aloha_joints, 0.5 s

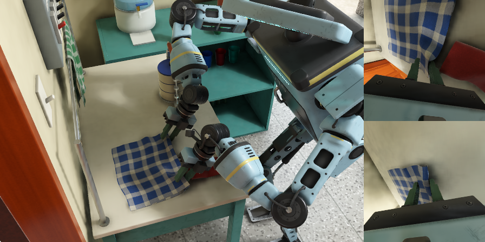R joints 131 20 -125 113 -128 62 19, 533 -84 160, 55 0 -84, -84 0 -55, 27. L joints 78 31 -64 115 29 -94 -23, 537 123 161, 55 1 -84, -84 0 -55, 24. Torso joints 389. Base. Camera 723 850 1145, -19 -70 -69, -96 29 -3
[1.370, 0.536, -1.115, 2.005, 0.500, -1.642, -0.407, 0.22, 2.288, 0.346, -2.190, 1.964, -2.237, 1.081, 0.332, 0.25, 0.389, 0.000, 0.000, 0.000]

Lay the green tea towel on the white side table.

[1.384, 0.539, -1.101, 2.042, 0.520, -1.683, -0.400, 0.22, 2.319, 0.352, -2.173, 1.997, -2.205, 1.108, 0.325, 0.25, 0.389, 0.000, 0.000, 0.000]
